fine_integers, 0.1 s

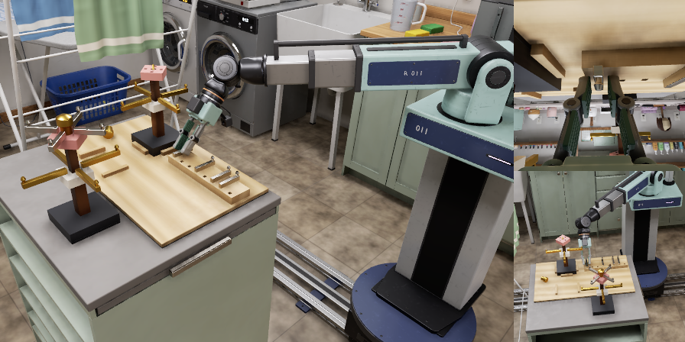R 631 -475 51, 66 0 -75, 0 100 0, 20. Base. Camera 1222 390 635, -60 -60 -53, -72 69 4
63131,-47453,5139,-17,24261,1,2031,0,0,0

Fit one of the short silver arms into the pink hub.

63123,-47447,5135,-12,24271,8,32,1,-1,0
